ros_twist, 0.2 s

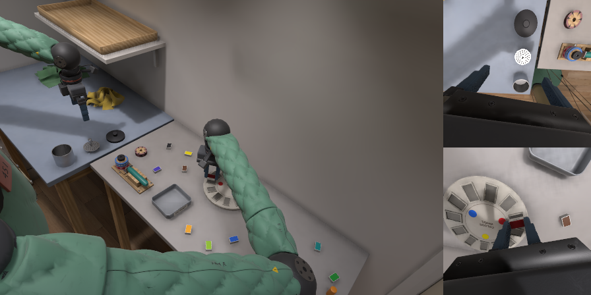R 696 57 54, 0 0 -100, -64 77 0, 29. L 398 502 184, 0 0 -100, 0 -100 0, 110. Camera 209 -487 853, 51 54 -67, 78 -61 10

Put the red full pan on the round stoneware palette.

right_twist: {linear: {x: -0.001, y: -0.001, z: -0.008}, angular: {x: 0.00, y: 0.00, z: 0.00}}
right_gripper: {position: 0.000}
left_twist: {linear: {x: 0.001, y: -0.001, z: 0.000}, angular: {x: 0.00, y: 0.00, z: 0.00}}
left_gripper: {position: 0.110}
